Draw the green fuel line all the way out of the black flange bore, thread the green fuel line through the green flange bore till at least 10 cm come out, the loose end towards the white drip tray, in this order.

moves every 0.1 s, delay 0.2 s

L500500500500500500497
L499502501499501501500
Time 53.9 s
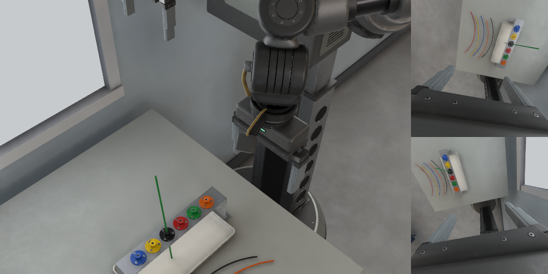C548 R471644460500600500430500571110e456577521 L524665385500600500430500571110e583587405

L497505503499502502489
L492511506497503505500
L487518510495505508490
L483525513493508511500
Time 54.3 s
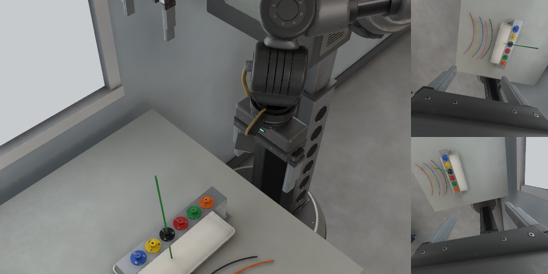C548 R471644459500600500430500571110e456577520 L523667386498600499431500572099e584588405

L479529514492510513489e513527482
L477532515492510515500
L476532516492510515489
L476531516491511515500
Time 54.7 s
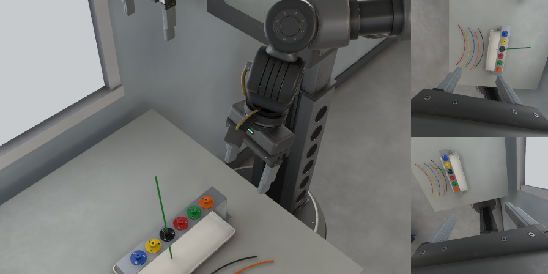C548 R471644460500600500430500571110e456578520 L515677391482598490440497580078e588595400

L475531516491511515490
L475531516491511516500
L475531516492510515489e493529487
L474531515492511515500e491532488
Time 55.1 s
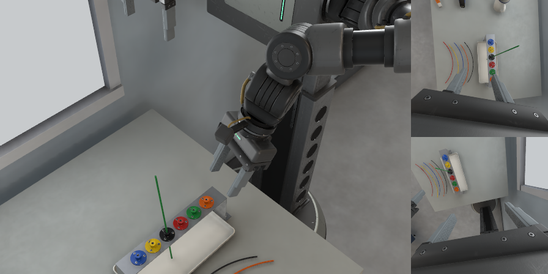C548 R471644459500600500430500571110e456578520 L505690398461590482453497588056e588606394

L474531514491511515495
L473530513491511515500
L472529512491510515500
L473528508492509514500
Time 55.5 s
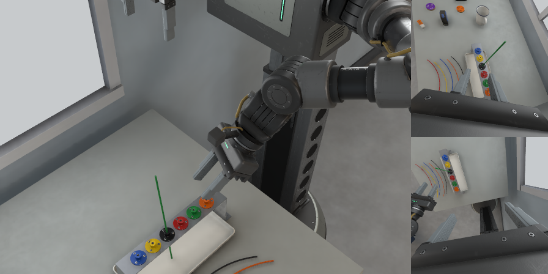C548 R470644459500600500430500571110e456578520 L495703404440578480467500595040e585619389

L476526505493508513500
L481519501495506509500
L486514499
L490507499
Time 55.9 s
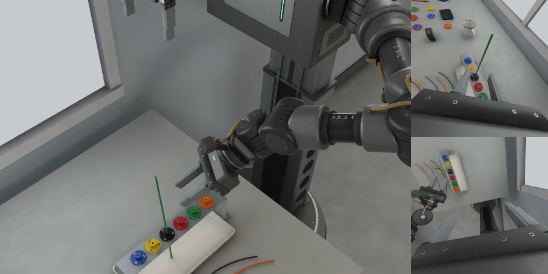C548 R470644459500600500430500571110e456578521 L484714407425563480478505598040e584640385

hold
hold
hold
L501501500
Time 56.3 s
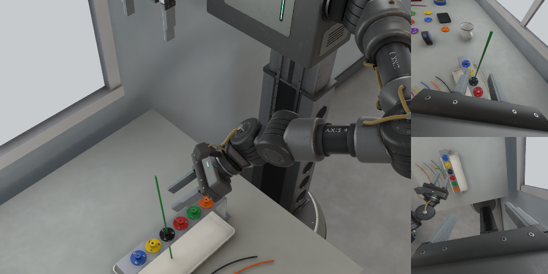C548 R470644460500600500430500571110e456578520 L481716406424562481480506598040e582646385

L500501499
L496503498e495499499
L490506498499500500484
L483511497
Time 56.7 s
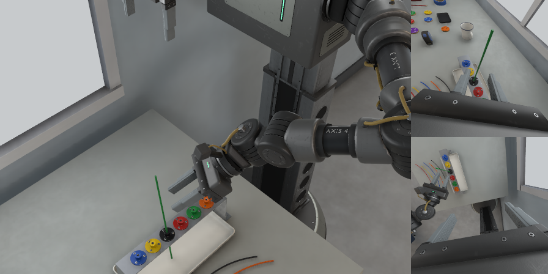C548 R471644459500600500430500571110e456578520 L481717406424562481480506598040e583646385

L480514495500500500478
L483512495
L489508496
hold
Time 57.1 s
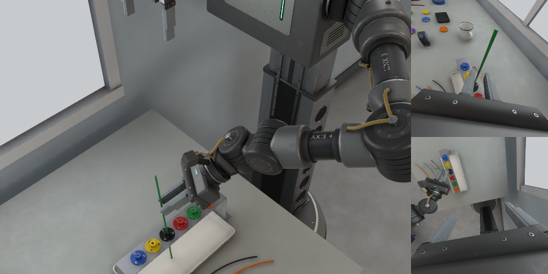C548 R470644460500600500430500571110e456577520 L474721404424562480480506598018e577648385

L499501500
L501500501499500500482
hold
L500500500500500500500
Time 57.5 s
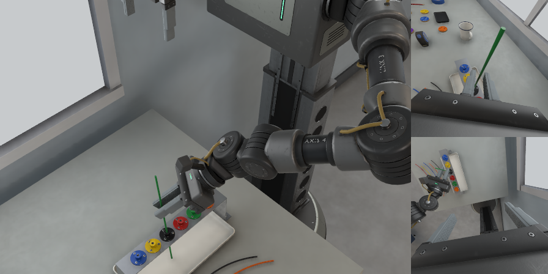C548 R471644459500600500430500571110e456577520 L472723404424561480480506598011e574650386

hold
hold
hold
L500495500
L500489500501500501500
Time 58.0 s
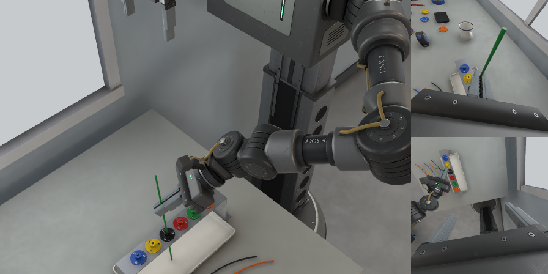C548 R471644459500600500430500571110e456577520 L472723404424561480480506598003e574650386

Re500501500 L500479499501500502500e506485499
L501470499502500502500e507479499
L502461498502500502500e512473500
L502457498502500503500e512474500
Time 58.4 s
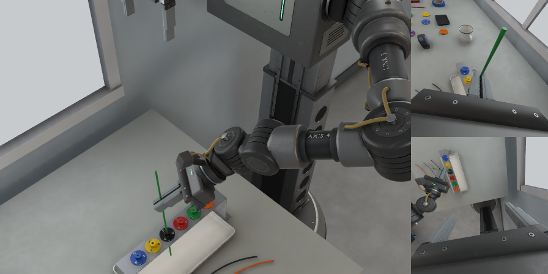C548 R470644459500600500430500571110e456577520 L472717403422560481480505598003e576647385

L502456498502500503500e513474501
L503457499502500502500e513474502
L507460504e512472503
L513465511501500501500e512473504
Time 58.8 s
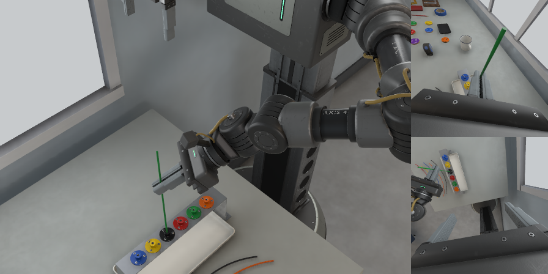C548 R471644459500600500430500571110e456578520 L473700402420558483480501598003e581637385

L521476520
L527487526
L527496527
L524503523
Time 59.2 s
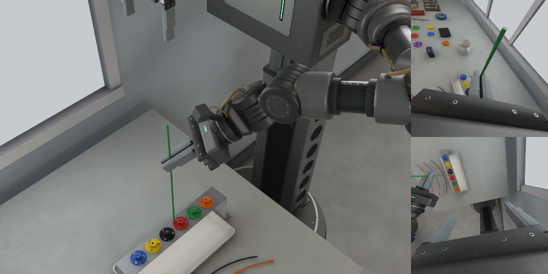C548 R470644459500600500430500571110e456578520 L480688408420557483480500598003e586627387

L516507516
L508508509
L503506504
hold
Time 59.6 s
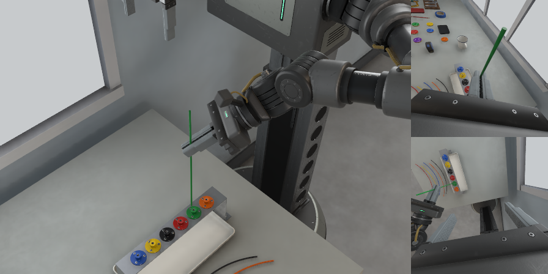C548 R471644459500600500430500571110e456578520 L488689416420557483480500598003e589626387

hold
hold
L500503500
L500506501
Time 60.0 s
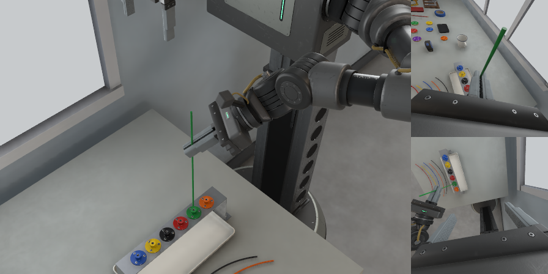C548 R471644459500600500430500571110e456578520 L489690417420557483480500598003e589627387

L500508501
L500509500
L500510500
L500510500
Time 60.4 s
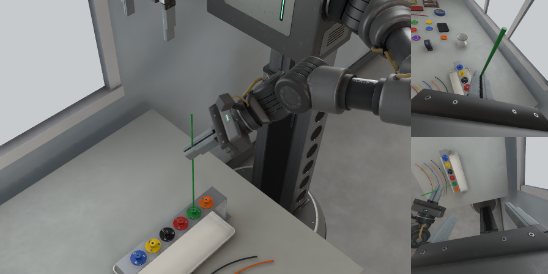C548 R470644459500600500430500571110e456578520 L489692417420557483480500598003e589629386

L500509501
L500507500
L500504500
L500502500
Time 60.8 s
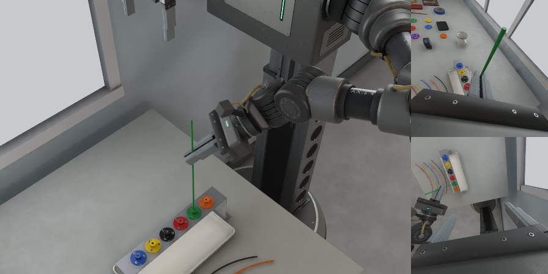C548 R471644459500600500430500571110e456578520 L489696417420557483480500598003e589634386

hold
hold
hold
L500505501e499501500
L501511501
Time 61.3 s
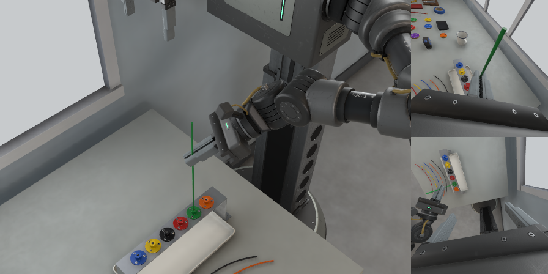C548 R471644459500600500430500571110e456578520 L489697417420557483480500598003e589635385

L501521501499500501500
L501530502498500501500
L502534503497500503500
L503533503496500505500
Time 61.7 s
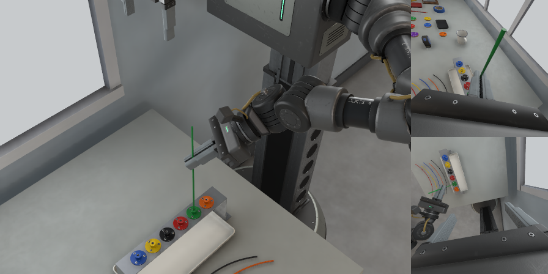C548 R470644460500600500430500571110e456578520 L489702417420557483480500598003e589639385

L504531503495500506500
L504529503495500506500
L503522502496500505500
L502517501496500504500e508531509
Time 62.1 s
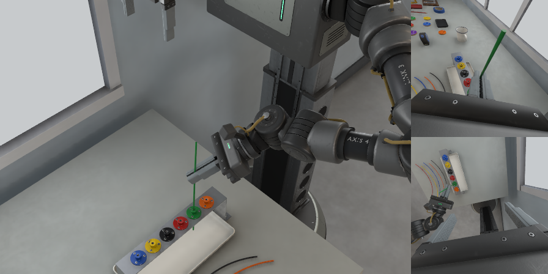C548 R470644459500600500430500571110e456578520 L490715419417552480480504598003e595662386

L500514501497500503500e504524508
L499514500497500503500e503522508
L500516500498500502500
L500520499
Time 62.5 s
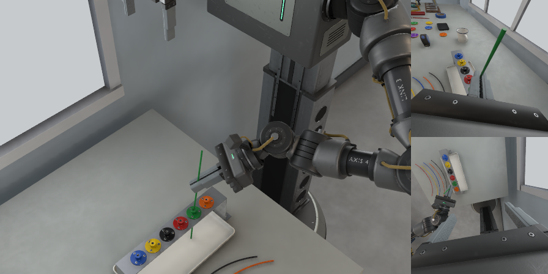C548 R471644460500600500430500571110e456578520 L490723419414546478479508597003e599676390

L499524497
L498526495
L498526495
L498524497502500495500
